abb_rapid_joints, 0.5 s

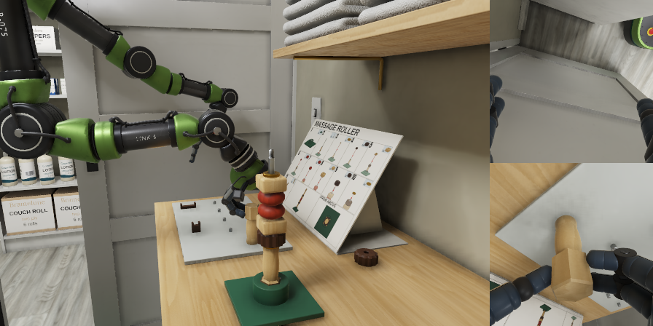R joints 18 -4 99 0 -54 -148, 514 -314 79, 19 30 -93, -74 67 6, 26, tips 0 -22 130, 12 21 131, -12 21 131. L joints 2 48 28 -1 -116 -2, 636 241 107, 0 0 -100, -100 0 0, 126, tips 0 75 145, 12 -74 147, -12 -74 147. Torso joints 816. Base. Camera 141 -995 378, 45 87 -22, 89 -46 -1
T_ROB_R: MoveAbsJ [18.4,-4.2,99.2,0.3,-54.0,-147.9], vmax, fine, tool0;
T_ROB_R: g_MoveTo 26.4;
T_ROB_R: Set_thumb [0.0,-22.4,129.9];
T_ROB_R: Set_index [11.5,21.1,131.1];
T_ROB_R: Set_middle [-11.5,21.1,130.9];
T_ROB_L: MoveAbsJ [1.9,47.6,28.2,-1.4,-115.8,-2.1], vmax, fine, tool0;
T_ROB_L: g_MoveTo 126.1;
T_ROB_L: Set_thumb [0.0,75.2,145.4];
T_ROB_L: Set_index [11.5,-74.1,146.5];
T_ROB_L: Set_middle [-11.5,-74.1,146.5];
Set_torso [815.9];
Set_base [0.0,0.0,0.0];

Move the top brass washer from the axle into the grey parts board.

T_ROB_R: MoveAbsJ [20.8,-3.0,111.7,2.0,-67.6,-150.3], vmax, fine, tool0;
T_ROB_R: g_MoveTo 8.3;
T_ROB_R: Set_thumb [0.0,-15.6,126.6];
T_ROB_R: Set_index [11.5,15.5,128.1];
T_ROB_R: Set_middle [-11.5,17.0,129.0];
Set_base [0.0,0.1,0.0];
